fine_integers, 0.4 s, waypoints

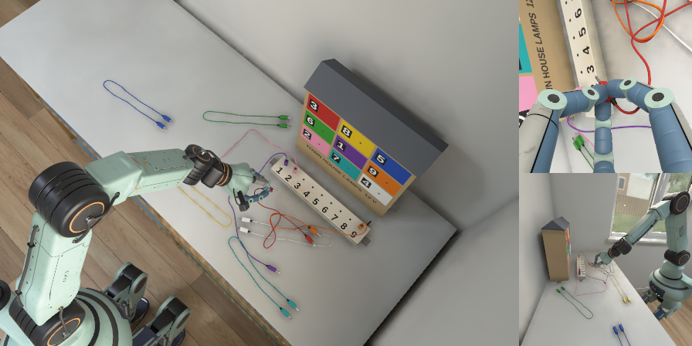R 520 -199 97, 43 -56 -71, -30 65 -70, 2, tips 0 -5 143, 10 3 145, -11 3 145. Base. Camera 143 -432 1284, 31 21 -92, 58 -81 1
51990,-19902,9730,-6506,25699,-10041,215,0,-513,14337,982,317,14525,-1137,303,14515,0,0,0

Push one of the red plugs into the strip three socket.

54402,-21739,13467,249,26234,-7472,170,0,375,13827,-1119,-488,13222,1058,-310,13213,1,-1,0
